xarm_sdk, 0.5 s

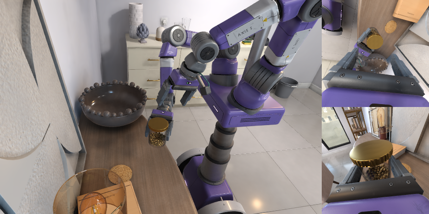R 456 216 167, 35 92 -18, 93 -36 0, 78. L 415 234 343, 29 -19 -94, 94 26 24, 94. Camera 587 826 725, -18 -81 -56, -98 17 7
right.set_servo_cartesian([455.8, 215.8, 167.4, -179.8, -79.8, 68.7])
right.set_gripper_position(706)
left.set_servo_cartesian([415.0, 234.3, 343.1, 165.8, 14.7, 102.1])
left.set_gripper_position(850)

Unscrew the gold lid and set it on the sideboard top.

right.set_servo_cartesian([456.0, 215.6, 167.8, -180.1, -80.0, 69.1])
right.set_gripper_position(616)
left.set_servo_cartesian([440.0, 217.1, 312.5, 169.0, 1.2, 62.8])
